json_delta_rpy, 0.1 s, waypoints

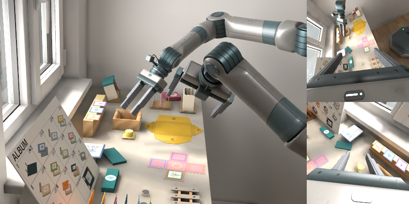R 717 -404 137, 67 19 -72, 27 -96 0, 64. L 656 56 338, -7 -73 -68, -84 41 -36, 128. Base. Camera 1132 1141 784, -29 -89 -36, -95 29 6

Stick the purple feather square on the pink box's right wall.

{"right": {"position": {"x": 22.2, "y": -97.5, "z": 4.2}, "rotation": {"roll": 0.0, "pitch": -0.3, "yaw": -16.2}}, "left": {"position": {"x": 0.3, "y": 0.7, "z": -0.2}, "rotation": {"roll": -0.1, "pitch": -0.1, "yaw": 0.0}}, "base": {"forward": 0.0, "left": -0.3, "turn_left": 0.0}}
